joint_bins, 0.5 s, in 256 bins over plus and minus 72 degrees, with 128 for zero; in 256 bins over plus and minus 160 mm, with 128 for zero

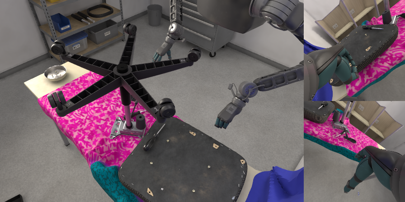R joints -66 56 -13 134 -37 -42 83, 162 -281 136, 0 0 -100, 100 0 0, 96, tips 15 -12 123, 21 106 124, 4 106 125, -13 107 122. L joints -51 40 -8 129 -20 -40 60, 264 293 135, 9 0 -100, -99 -8 -9, 0, tips 17 -35 106, 19 -54 108, 7 -44 65, -10 -42 58. Torso joints 537. Base. Camera 948 650 1023, -42 -56 -71, -80 60 0

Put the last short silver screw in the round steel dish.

128 128 128 128 128 128 128 255 128 128 128 128 128 128 128 128 128 128 128 128 134 147 114 130 134 138 116 0 128 128 128 128 128 128 128 128 128 128 128 128 128 128 128 128
